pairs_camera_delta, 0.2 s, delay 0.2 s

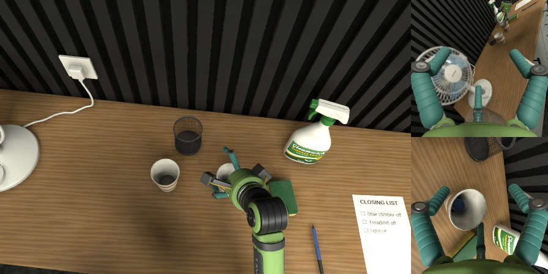R 60 83 801, -26 -29 92, -19 -92 -34, 102. L -590 184 481, 86 -40 32, 47 87 -18, 102. Camera 849, 4 -45 -89

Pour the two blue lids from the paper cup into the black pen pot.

R: position x=+0 y=+0 z=+2 rotation rx=+0.0 ry=+0.1 rz=+0.0 grip=-26
